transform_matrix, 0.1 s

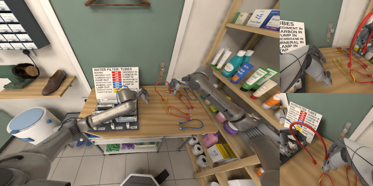R 639 -186 1078, -15 29 -95, 96 29 -7, 0, tips 18 41 122, 19 65 123, 7 48 68, -11 46 60. L 632 -34 1011, 3 -68 -74, -100 -3 -2, 20, tips 16 -25 122, 17 -76 124, 6 -47 80, -11 -44 71. Base. Head 3 43. Camera 139 5 1534, 72 4 -69, 6 -100 0
right matrix: -0.251 0.956 -0.150 0.639 0.914 0.285 0.287 -0.186 0.317 -0.066 -0.946 1.078; gripper: 0.000; thumb: 0.018 0.041 0.122; index: 0.019 0.065 0.123; middle: 0.007 0.048 0.068; ring: -0.011 0.046 0.060
left matrix: 0.006 -0.999 0.032 0.632 -0.736 -0.026 -0.677 -0.034 0.677 -0.020 -0.736 1.011; gripper: 0.020; thumb: 0.016 -0.025 0.122; index: 0.017 -0.076 0.124; middle: 0.006 -0.047 0.080; ring: -0.011 -0.044 0.071
base: 0.000 0.000 0.000
head: 0.061 0.754

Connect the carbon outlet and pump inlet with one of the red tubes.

right matrix: -0.254 0.954 -0.158 0.639 0.915 0.290 0.282 -0.186 0.315 -0.073 -0.946 1.079; thumb: 0.021 0.067 0.109; index: 0.024 0.040 0.108
left matrix: 0.000 -0.999 0.039 0.632 -0.719 -0.027 -0.695 -0.038 0.695 -0.028 -0.718 0.985; thumb: 0.015 -0.025 0.123
